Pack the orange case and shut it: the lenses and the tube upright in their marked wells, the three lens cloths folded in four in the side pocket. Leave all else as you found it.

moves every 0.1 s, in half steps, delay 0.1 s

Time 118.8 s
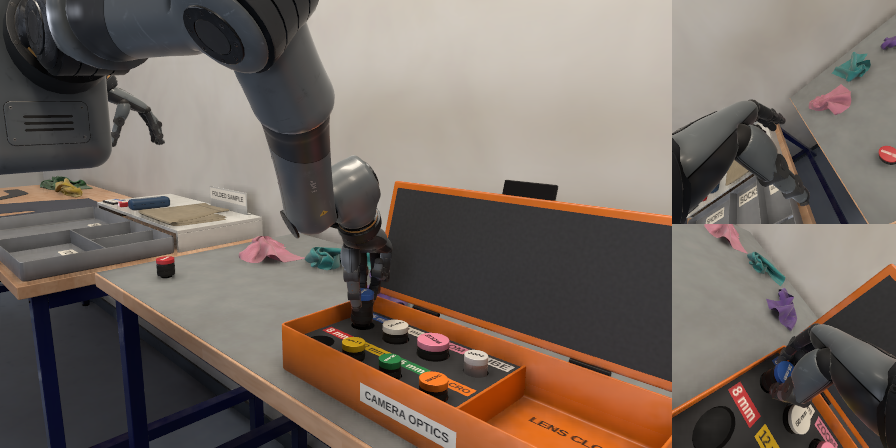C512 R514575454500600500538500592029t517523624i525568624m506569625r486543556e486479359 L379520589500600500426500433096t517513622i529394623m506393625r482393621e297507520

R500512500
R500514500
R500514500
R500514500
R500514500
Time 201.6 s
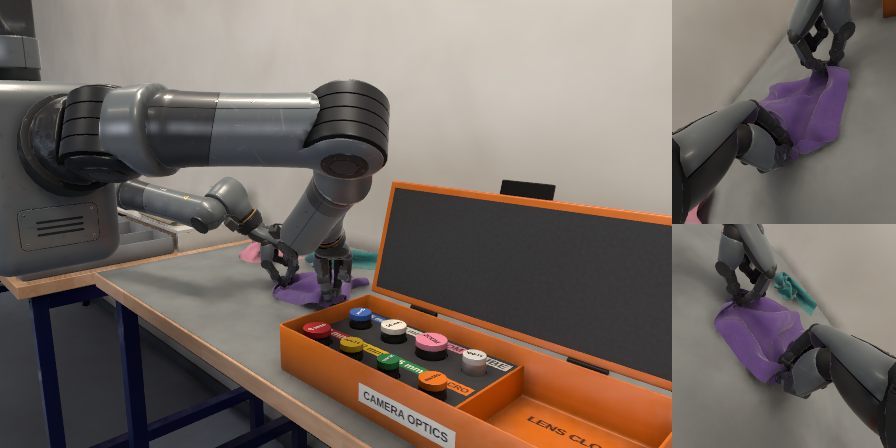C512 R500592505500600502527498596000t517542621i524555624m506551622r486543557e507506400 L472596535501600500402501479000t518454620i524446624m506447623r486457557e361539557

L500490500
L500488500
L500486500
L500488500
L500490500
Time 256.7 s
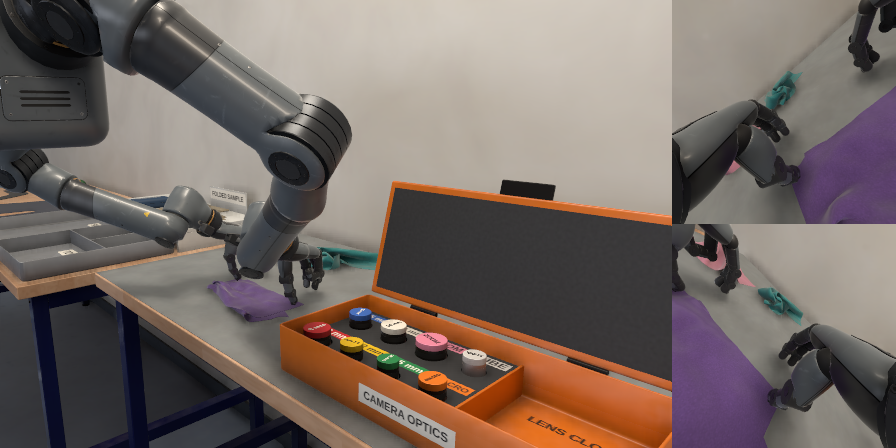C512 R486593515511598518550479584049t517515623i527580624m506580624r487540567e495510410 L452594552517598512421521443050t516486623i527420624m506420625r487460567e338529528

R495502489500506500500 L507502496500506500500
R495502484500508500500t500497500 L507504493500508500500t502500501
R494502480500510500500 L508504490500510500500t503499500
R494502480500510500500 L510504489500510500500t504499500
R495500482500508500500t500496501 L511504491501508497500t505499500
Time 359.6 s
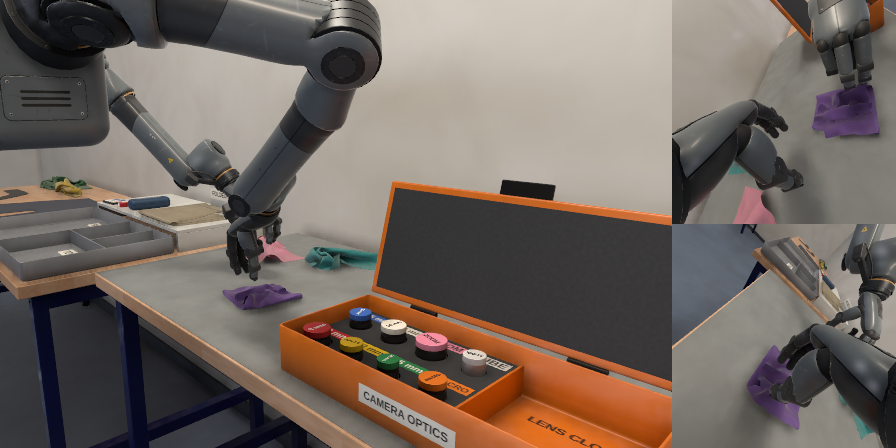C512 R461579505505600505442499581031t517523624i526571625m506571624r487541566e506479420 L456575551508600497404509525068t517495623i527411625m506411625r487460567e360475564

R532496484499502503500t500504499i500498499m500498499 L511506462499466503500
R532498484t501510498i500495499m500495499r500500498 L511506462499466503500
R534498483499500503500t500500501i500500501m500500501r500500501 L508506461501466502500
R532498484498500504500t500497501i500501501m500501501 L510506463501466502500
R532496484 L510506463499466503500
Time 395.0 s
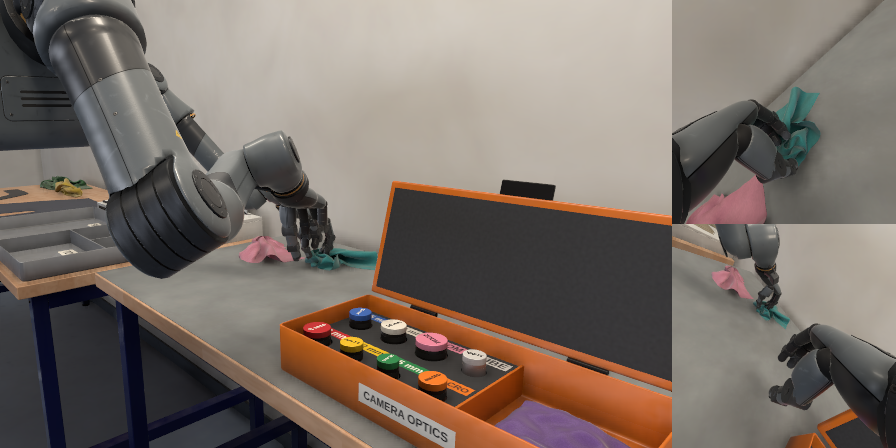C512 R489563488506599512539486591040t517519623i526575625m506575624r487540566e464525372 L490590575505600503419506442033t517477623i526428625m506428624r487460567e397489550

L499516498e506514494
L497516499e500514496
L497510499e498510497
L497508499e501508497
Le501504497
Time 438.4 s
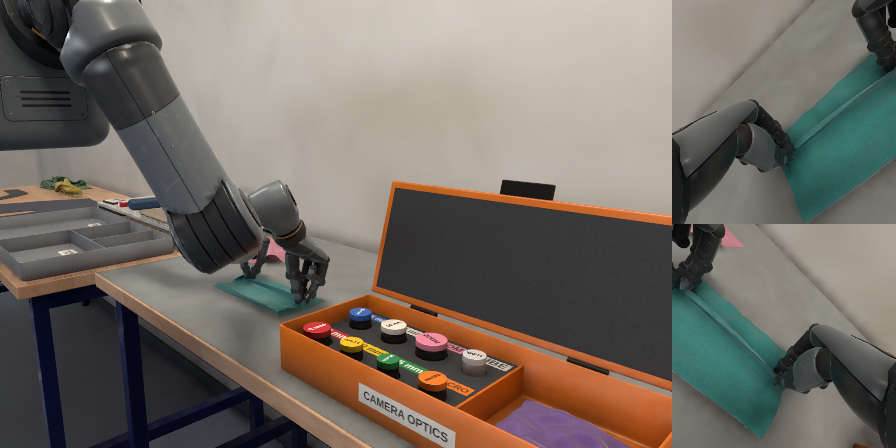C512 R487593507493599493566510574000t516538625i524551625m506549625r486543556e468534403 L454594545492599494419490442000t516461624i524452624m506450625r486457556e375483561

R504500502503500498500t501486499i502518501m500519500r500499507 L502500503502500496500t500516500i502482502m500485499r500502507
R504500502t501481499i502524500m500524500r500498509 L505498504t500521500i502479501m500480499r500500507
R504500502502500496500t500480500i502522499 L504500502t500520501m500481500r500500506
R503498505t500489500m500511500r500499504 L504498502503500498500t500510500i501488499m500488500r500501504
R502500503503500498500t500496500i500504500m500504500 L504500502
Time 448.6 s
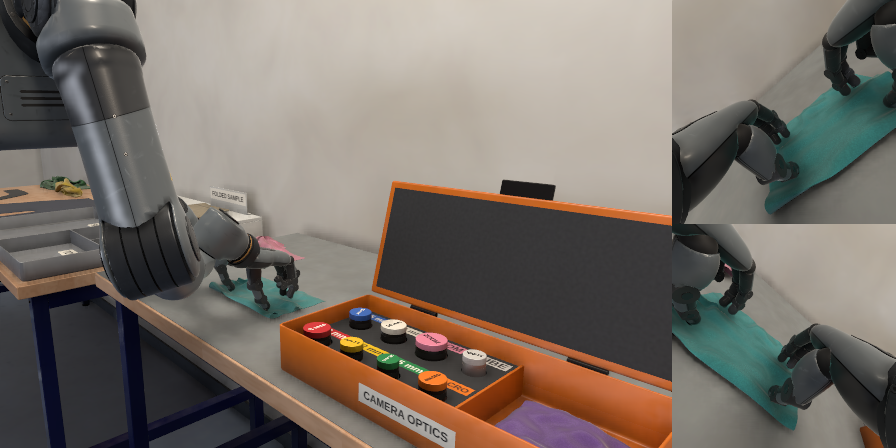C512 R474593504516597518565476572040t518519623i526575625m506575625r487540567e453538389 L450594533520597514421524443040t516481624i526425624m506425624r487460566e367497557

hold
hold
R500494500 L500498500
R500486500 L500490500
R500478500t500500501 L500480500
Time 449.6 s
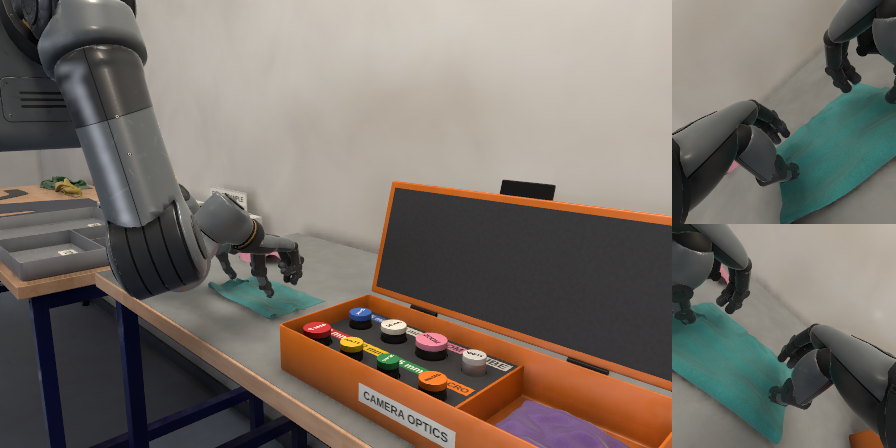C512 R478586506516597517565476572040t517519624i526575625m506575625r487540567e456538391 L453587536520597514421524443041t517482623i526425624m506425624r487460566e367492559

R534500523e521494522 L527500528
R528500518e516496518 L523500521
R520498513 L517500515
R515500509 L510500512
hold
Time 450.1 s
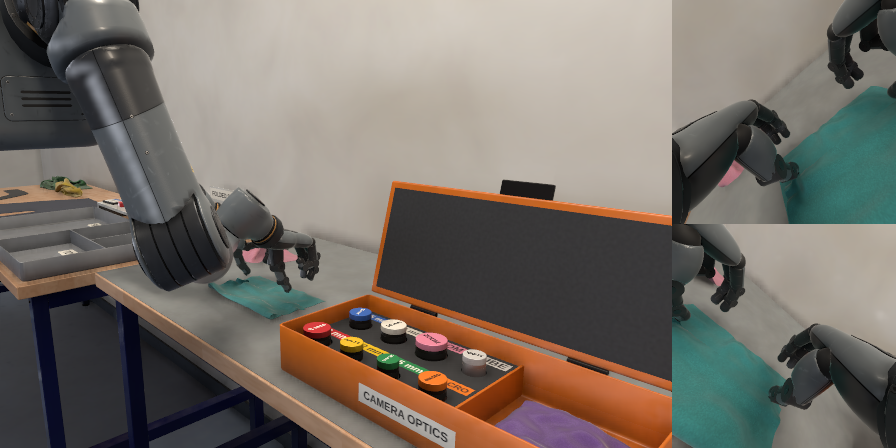C512 R485585511516597518565476572040t517519624i526575625m506575625r487540567e460537395 L458587542520597514421524443040t517481623i526425624m506425624r487460566e369492559

L501500502
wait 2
R503502501 L498502501
R504506502 L496504505
R504510502 L494508509
R504512502 L493510512
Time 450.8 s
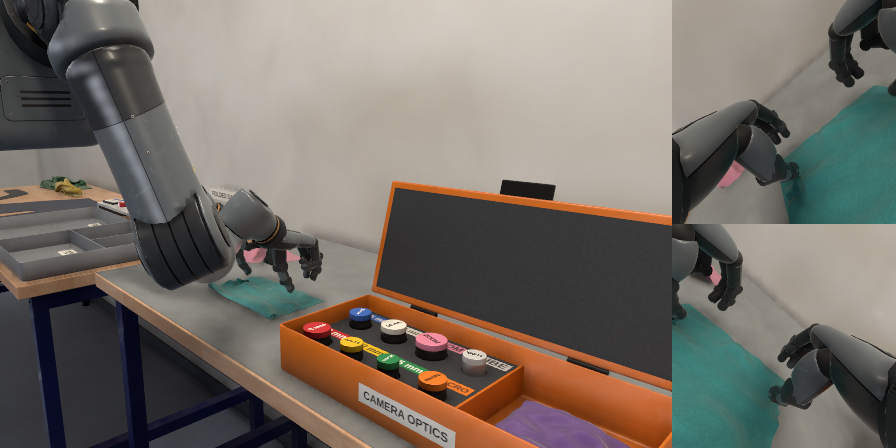C512 R486586511516597517565476572040t517519624i526575625m506575625r487540567e460537396 L458587542520597514421524443040t517481623i526425624m506425624r487460566e369492559

R504516502 L493516512
R503520501 L492520510
R500520500 L496520505e505506497
R499518498 L498516501
R499512498 L500512500
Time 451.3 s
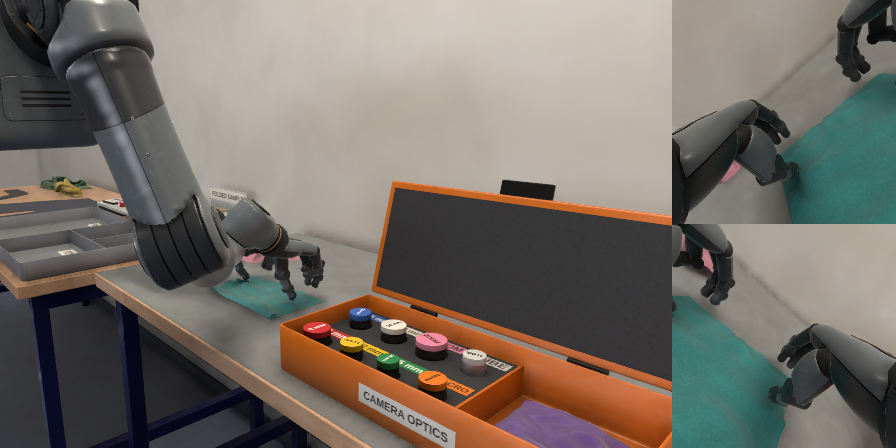C512 R486591512516597518565476572040t517519624i526575625m506575625r487540567e459537397 L457592545520597514421524443040t517481623i526425624m506425624r487460566e369494559

R500508500 L499510498
R500504500
L500502500
hold
hold
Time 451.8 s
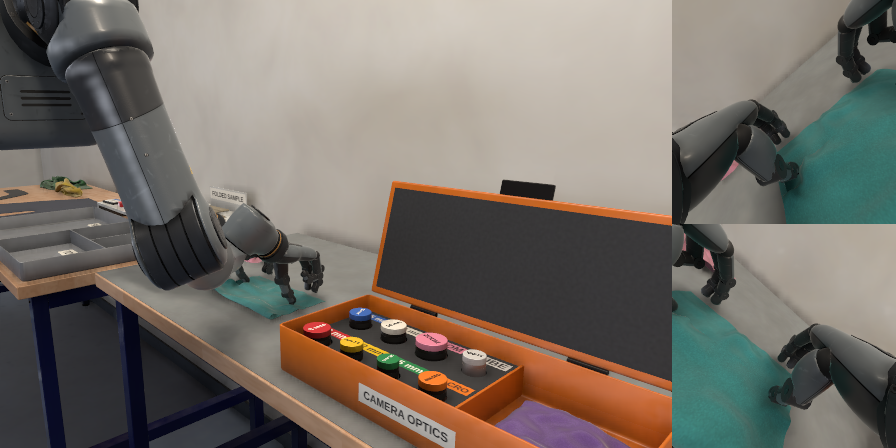C512 R486593512516597518565476572040t517519624i526575625m506575625r487540567e459537397 L457594545520597514421524443040t517481623i526425624m506425624r487460566e369495558

R500502500 L500502500
L500504500
R500502500
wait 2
R504502502 L502504503t501501501
R505502504t500499500 L503504505
R509502506 L507504507t501501501
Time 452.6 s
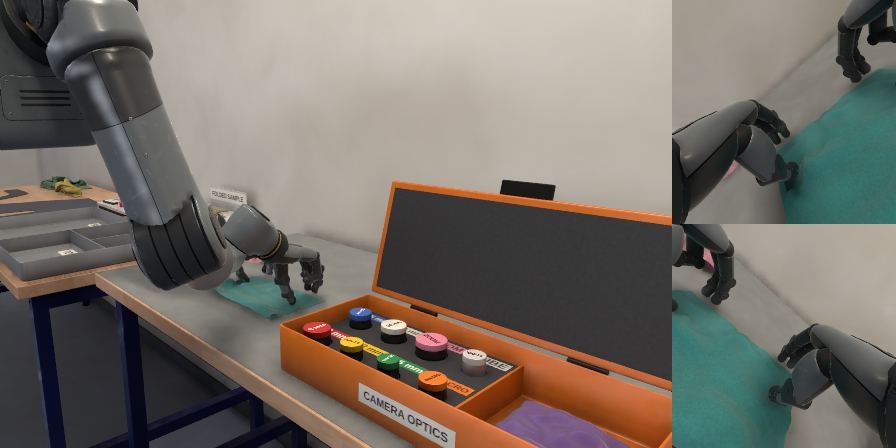C512 R487593512516597518565476572040t517519623i526575625m506575625r487540567e459537398 L457594545520597514421524443040t517482624i526425624m506425624r487460566e369495558

R512502511 L510504512
R514502515 L514506515
R517502515 L516506518
R517502515 L517506520t501498499
R517502515 L517506520t500497499
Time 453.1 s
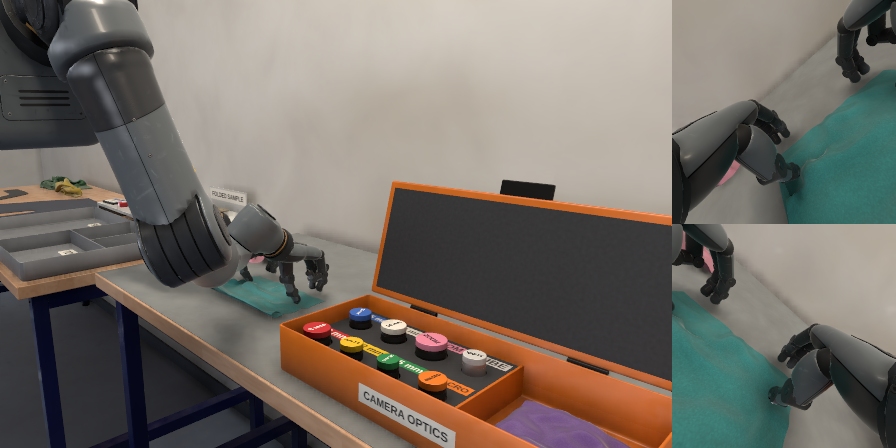C512 R490593515516597518565476572041t517518623i526575625m506575625r487540567e460537401 L459593548519597513421523443043t517484624i526425624m506425624r487460566e370495558

R517502515t500501500 L516506518
R517502515e513498513 L516504518502500499500t500497500
R517502515e513496513 L515504516e513498499
R517502515 L515504516
R513502513 L514504515t499499500
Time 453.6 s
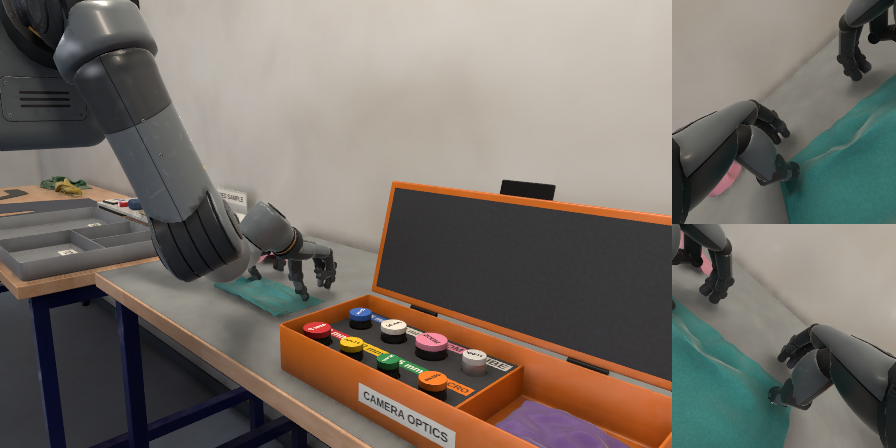C512 R494593518516597517565476572041t517518623i526575625m506575625r487540567e463537405 L463594552519597514421524443040t518481624i526425624m506425624r487460566e373494558

R512502511 L511504514
R510502508t500502501 L510504512
R506502506 L508504509
R505502504
Rt500501500
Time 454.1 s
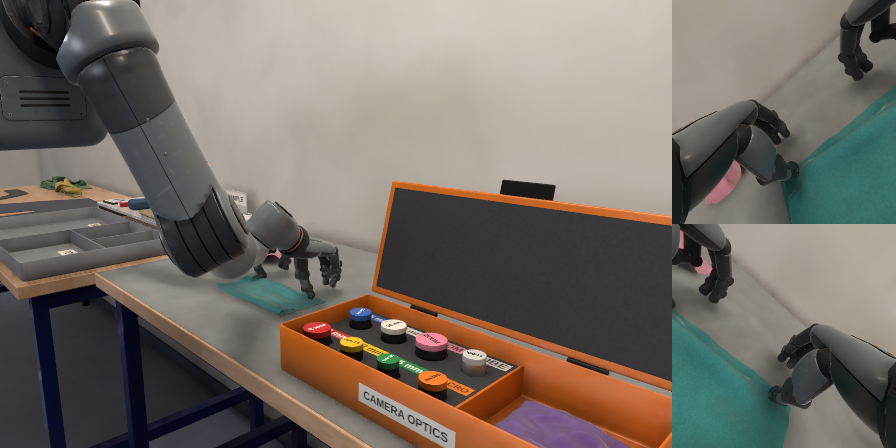C512 R496593520516597518565476572040t517518624i526575625m506575625r487540567e464536406 L465594554519597514421524443040t517481623i526425624m506425624r487460566e373494558

hold
Rt500501499
R501502502t500500499i500501500m500501500 L501502502t500501500i500499500m500499500
R501494502 L501492502
R500480500t500499500 L501480502t500502500
R500464500t500499500 L500464500
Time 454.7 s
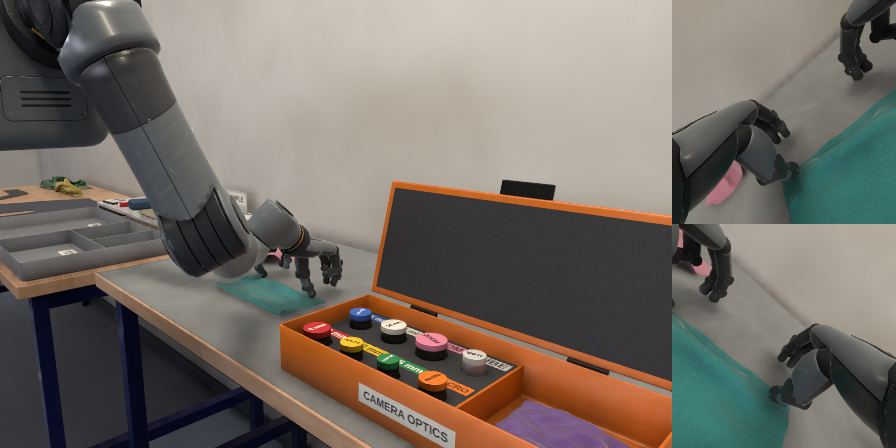C512 R496591521516597517565476572041t517519623i526576625m506576625r487540567e464536406 L466592554520597514421524443041t517482623i526424624m506424624r487460566e373493558

R494454499500496500500 L500454500500504500500e494464513
R485458495499486498500t500499500 L498460501499516503500
R474472493495476496500 L496474505500526504500
R467484493493472497500 L494486506499532506500
R464490492492470498500 L494492506499534506500
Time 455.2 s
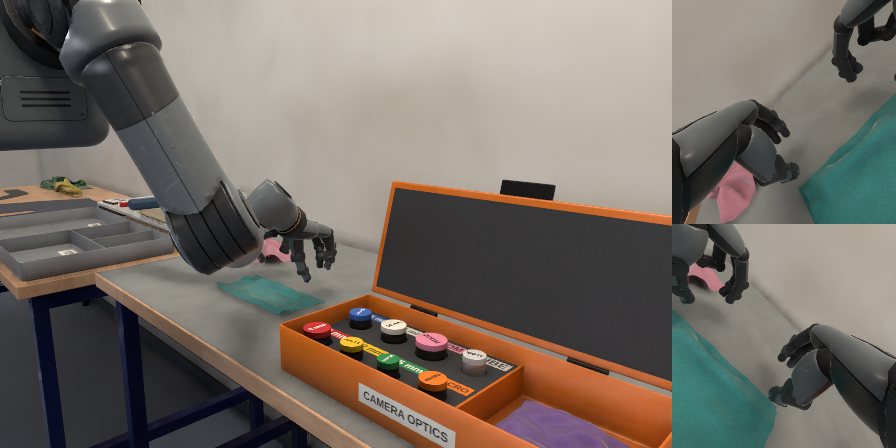C512 R491582519515597517553477582042t517518623i526576625m506576625r487540567e469533402 L465584555519598510412522457042t517482623i526424624m506424624r487460566e369485561

R464492492492468498500 L494494506499534506500
R464494492492468498500e536474486 L494494506499534506500
R466494491493470497500e537474491 L494494506497532507500
R466492491493470497500e533474493 L494496506497532507500
R466492491493468500500 L496494505499534506500
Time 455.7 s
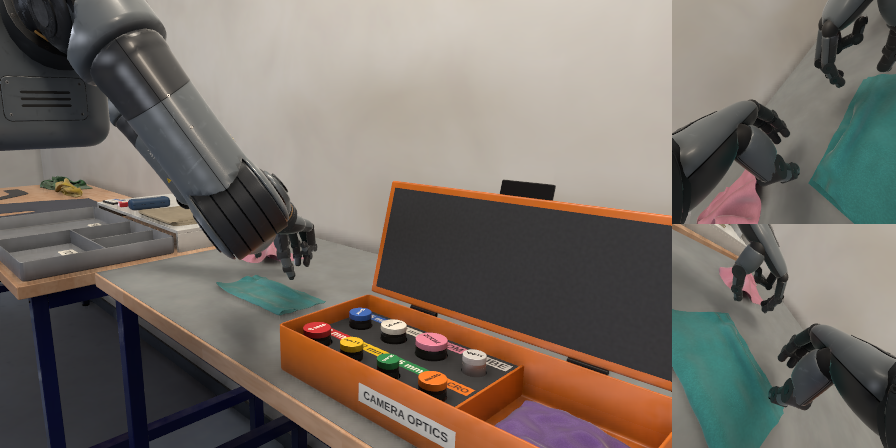C512 R482580517513598514527482595042t517518623i526576625m506576625r487540567e478527399 L464582556516599503402516485042t517482623i526424624m506424624r487460566e365483562

R464494492493468500500 L493496507499534506500
R464494492493470497500 L493496507499532506500
R464492492493470497500 L493496504499532506500
R465492494492470498500 L493494504498534504500
R465496497493468497500 L495496503496534505500
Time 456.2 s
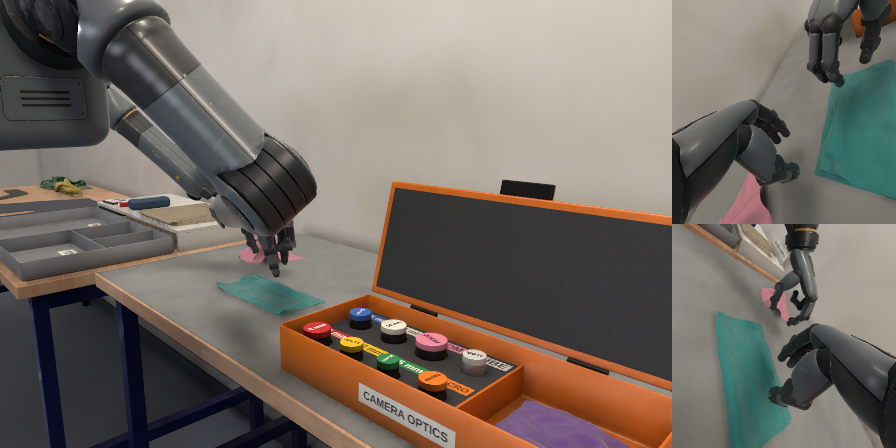C512 R472578515512599511498489599042t517518623i526576625m506576625r487540567e486520399 L461581557511599498402511516042t517482623i526424624m506424624r487460566e360487561

R460502509495468496500 L496498500499532506500
R455506519498470497500 L498502497499532506500
R452510529500470496500 L499508491500532504500
R451512534500468496500 L499514484500534504500
R452512536501468494500 L500516481500534504500
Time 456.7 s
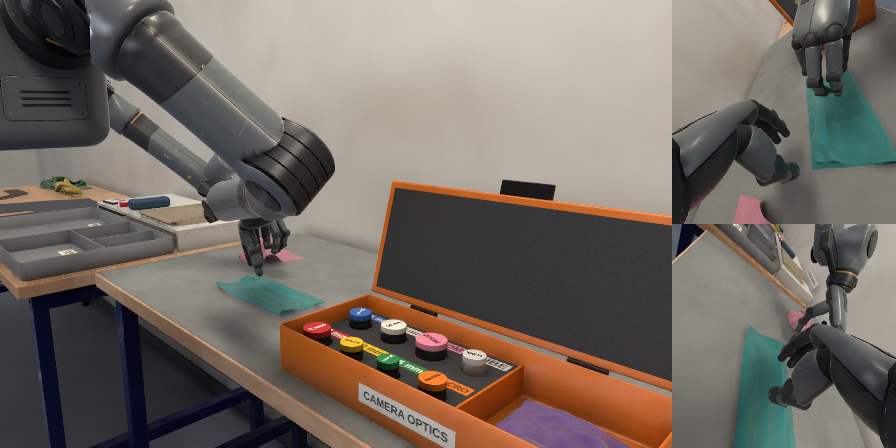C512 R460580521513598513469492595042t517518623i526576625m506576625r487540567e489517409 L460582556505600495411507546042t517482623i526424624m506424624r487460566e365491560

R449512535501470494500 L500516481499532503500
R449514535501470494500 L500516481501532502500
R451514534500470493500 L500516481502532503500
R457512530501472494500 L500512486502528503500
R466508524501476497500 L500512488499524503500
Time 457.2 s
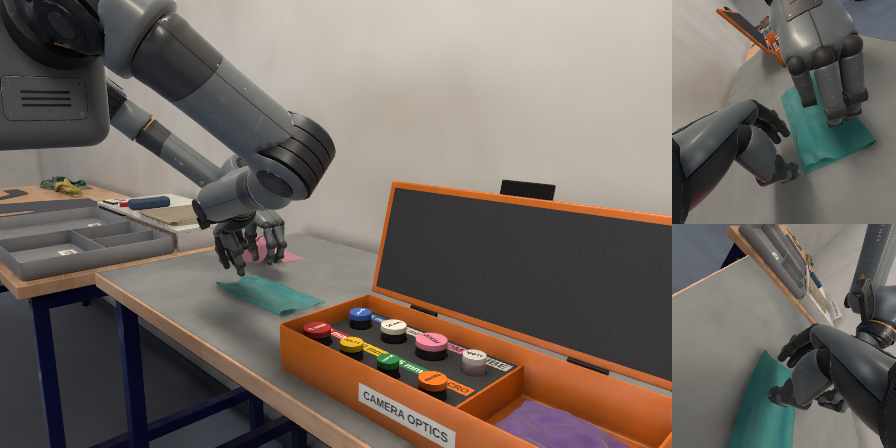C512 R448584530514598517445494584042t517518623i526576625m506576625r487540567e489515422 L460586551502600495427505568042t517482623i526424624m506424624r487460566e371494558

R476506518501484497500 L499508491499518503500
R481504512501490497500 L499506491501512502500
R490502506500494500500 L500502496
L499500498500502500500
R500500500500500500500
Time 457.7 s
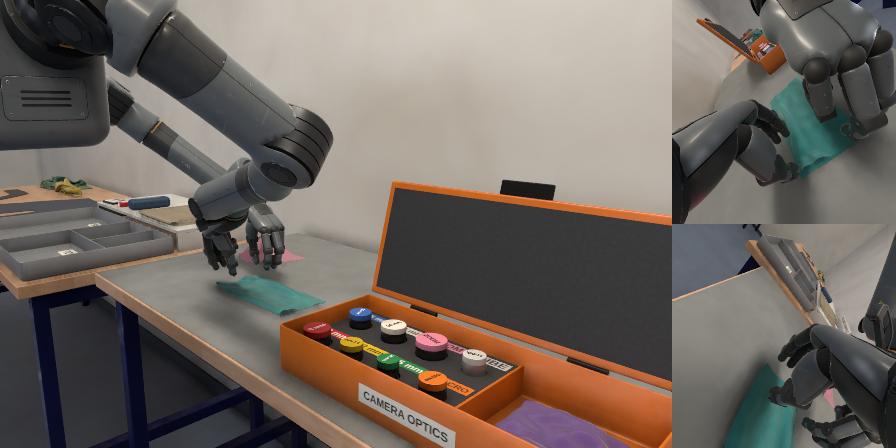C512 R443585534514597518436495577042t517518623i526576625m506576625r487540567e489513430 L460588549500600495435504576042t517482623i526424624m506424624r487460566e376495557

hold
L502500499
hold
R500502500 L499502498
R498506501 L497504499
R497510502 L496508500
R498512504 L496510500
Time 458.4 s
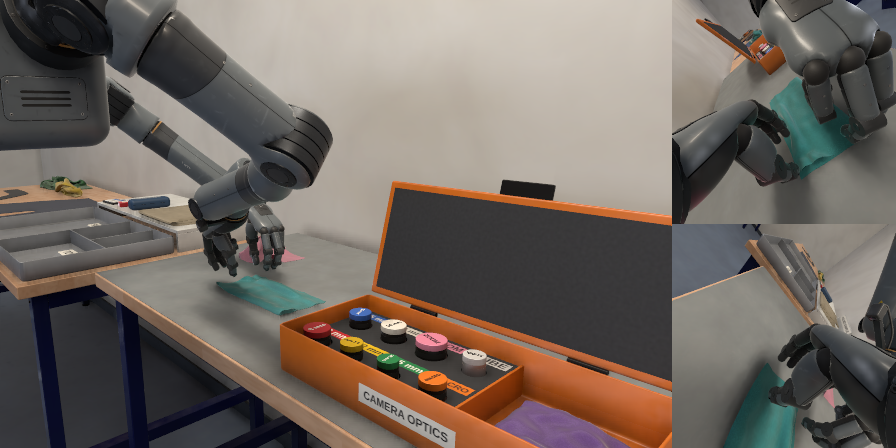C512 R443586534514597518436495577042t517518623i526576625m506576625r487540567e488514431 L460588549500600495436504576042t517482623i526424624m506424624r487460566e376496557

R498516504 L494514499
R498520504 L494518499
R499520503 L496518498
R500520500 L497518499
R500518500 L500516500
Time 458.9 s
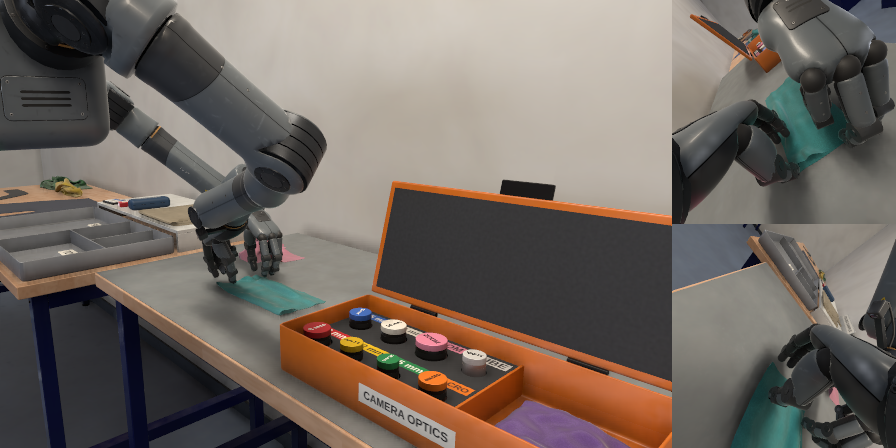C512 R442591535514597518436495577042t517518623i526576625m506576625r487540567e486516432 L459592549500600494436504576042t517482623i526424624m506424624r487460566e376499555

R500514500 L500512500
R500510500 L500508500
R500508500 L500508500
hold
hold
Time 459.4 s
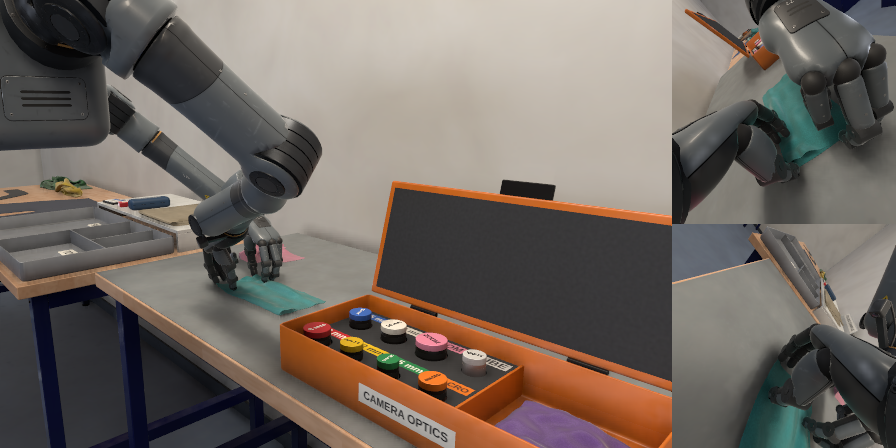C512 R442594535514597518436495577042t517518623i526576625m506576625r487540567e485517432 L459595549500600495436504576042t517483623i526424624m506424624r487460566e377500554

hold
R500502500
hold
R500502500
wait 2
R502502499t500505500i499493499m500494499 L501502497t500495500i500504500m500505500
R504502495 L502502496
R506502494i499493500m500495500 L504502495i500504500
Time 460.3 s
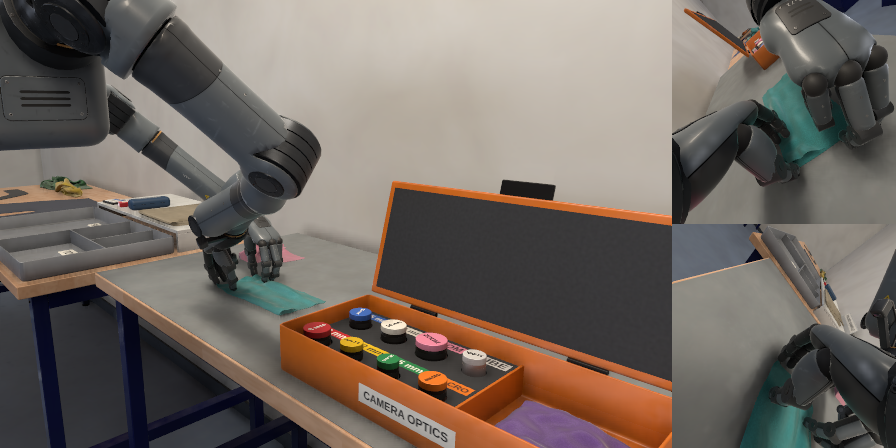C512 R442594534514597518436495577035t516520624i526571625m506572624r487540567e485517432 L459595549500600495436504576038t517482624i526427624m506428624r487460566e377500554

R504502495t501504500i500495500m500496500 L506502494t500495500i500504500m500505500
R505502497t501504500i500495500m500496500 L505502492t500495500i500504500m500505500
R505502497t501504500i499494500m500495500 L505502492t500495500i500504500
R506502494t501504500i500495500m500496500 L505502492t500494500i500504500m500505500
R506502494t500504500i499494500m500496500 L505502492t500494500i500504500m500505500
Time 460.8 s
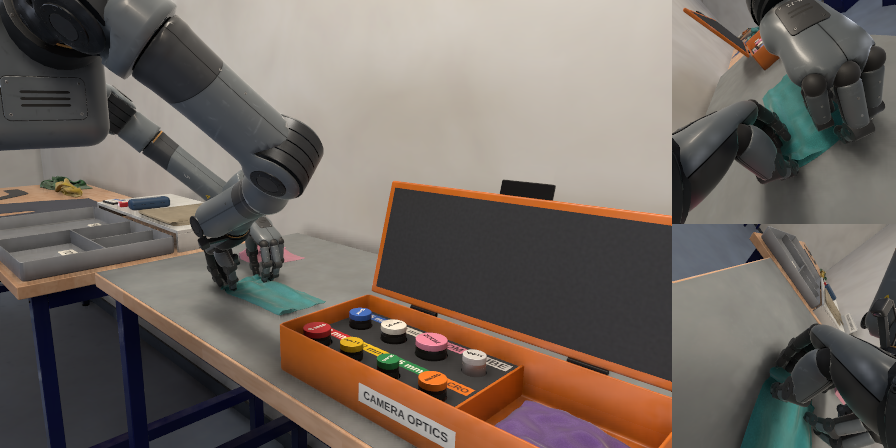C512 R444594533514597518436495577023t517525623i525564625m506565624r487540567e486517431 L460595548500600495435504576029t517478624i525432624m506434624r487460566e377500554

R506502494t500504500i499493499m500495500 L505502492t500493499i500504500m500505500
R506502494t500504500i499493499 L506502494t500493499i500504500m500505500
R506502494t500504500i499493499m500495500 L506502494t500493499i500504500m500505500
R506502494t500504500i499495500m500495500 L506502494t500495500i500504500m500505500
R506502494t500504500i500495500m500495500 L504502495t500496500i500504500m500505500
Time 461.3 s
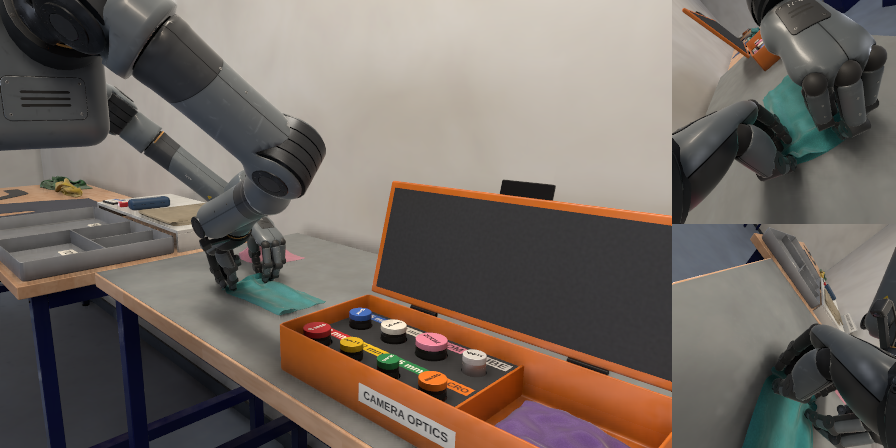C512 R444594532514597519436494577010t517531623i524557625m506559624r487540567e487516429 L461595546500600495436504576014t516471623i525438624m506442624r487460566e378501554

R506502494t500504500i499493499m500495500 L504502495t500496500i500504500m500504500
R506504494t500504500i499492499m500495500 L504502495t500494500i500505500m500505500
R507504496t500505500i499492498m500495500 L504502495t500494500i500505500m500505500
R505504497t500505500m500495500 Lt500494500i500505500m500505500
Rt500505500i500496499m500495500 Lt500494500i500505500m500505500
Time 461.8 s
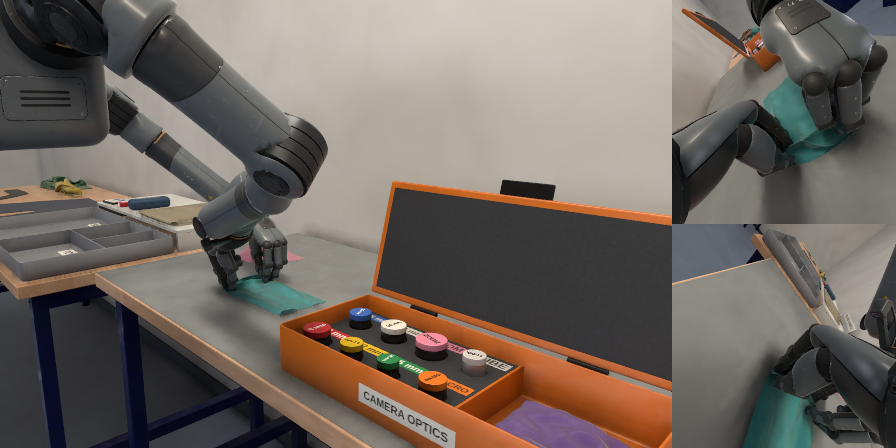C512 R445594531514597519436494577000t516536624i524553625m506552625r487540567e487516428 L462595545500600495436504576004t517467624i524445625m506449624r487460566e379501553

Rt501506500 Lt500492499i499506500
Rt501505499i500496499 L500504500t500497499i499506499m500501500
Rt502510497i499492497m500495497r500500498 Lt500493498i500503499m500502499
Rt502516494i499489496m500491495r500500497 Lt501487497i500504498m500505498r500500499
Rt503521492i499487495m500489494 Lt502481494i499507497m500507496r500500497
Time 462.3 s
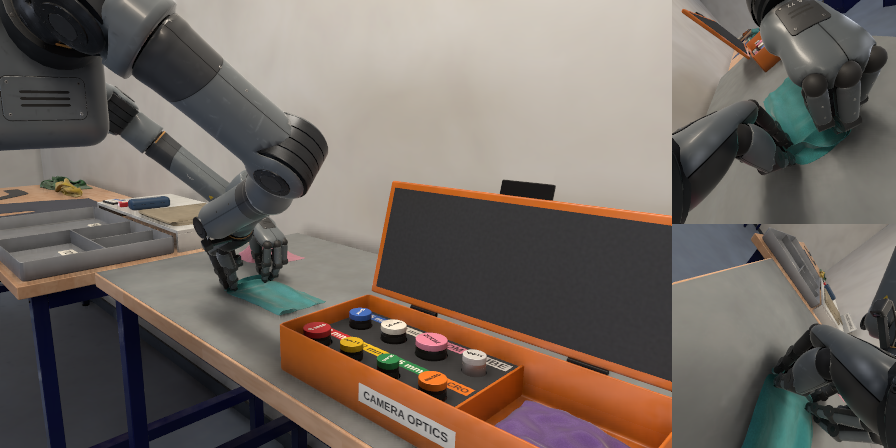C512 R446594531514597519436494577000t516536625i524552625m506550626r487540566e487516428 L462595545500600495436504576001t516467625i524448625m506450625r487460566e379501553

R502502499t503522492r500500497 Lt502476492i499509496m500510495
Rr500500497 L500502500r500500497
Lr500500497
Rr500500497
Lr500500497
